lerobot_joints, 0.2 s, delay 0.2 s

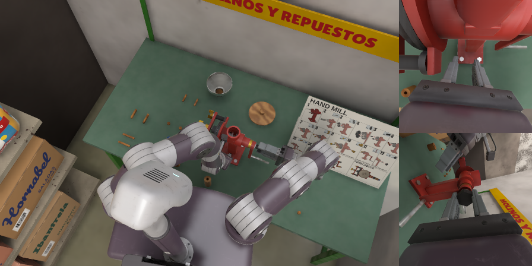R joints 42 85 17 70 -116 -94 99, 402 -226 159, 26 97 0, 4 -1 100, 32. L joints -50 41 50 85 -143 30 -12, 376 -81 98, 51 -14 -85, -38 -92 -8, 34. Torso joints 815. Base. Camera -156 -129 1515, 39 10 -91, 17 -98 -4
{"right_j1.pos": 41.6, "right_j2.pos": 85.0, "right_j3.pos": 17.4, "right_j4.pos": 69.7, "right_j5.pos": -116.3, "right_j6.pos": -93.6, "right_j7.pos": 99.4, "right_grip.pos": 34, "left_j1.pos": -49.8, "left_j2.pos": 41.5, "left_j3.pos": 50.5, "left_j4.pos": 85.1, "left_j5.pos": -142.7, "left_j6.pos": 29.6, "left_j7.pos": -11.7, "left_grip.pos": 36, "t1.pos": 814.6, "forward.pos": 0.0, "left.pos": 0.0, "turn_left.pos": 0.0}

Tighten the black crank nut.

{"right_j1.pos": 41.5, "right_j2.pos": 86.5, "right_j3.pos": 13.3, "right_j4.pos": 72.7, "right_j5.pos": -116.7, "right_j6.pos": -92.9, "right_j7.pos": 152.4, "right_grip.pos": 1, "left_j1.pos": -55.8, "left_j2.pos": 44.5, "left_j3.pos": 48.3, "left_j4.pos": 76.8, "left_j5.pos": -145.3, "left_j6.pos": 30.4, "left_j7.pos": -10.2, "left_grip.pos": 36, "t1.pos": 814.6, "forward.pos": -0.1, "left.pos": -0.1, "turn_left.pos": 0.0}
